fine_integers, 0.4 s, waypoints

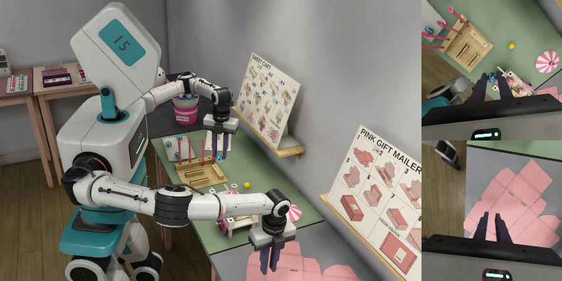R 583 -224 108, 0 0 -100, 89 45 0, 20. L 393 251 197, -1 1 -100, 98 -19 -1, 29. Base. Camera 481 -1050 1054, -8 85 -52, 99 10 1
58308,-22446,10798,-16437,-26773,-61,2000,39335,25102,19712,-24168,-19909,46,2872,0,0,0

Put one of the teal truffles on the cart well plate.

58304,-22442,10790,-16431,-26766,-71,2000,45650,15189,18456,-23784,-20462,30,2783,-6,0,-2
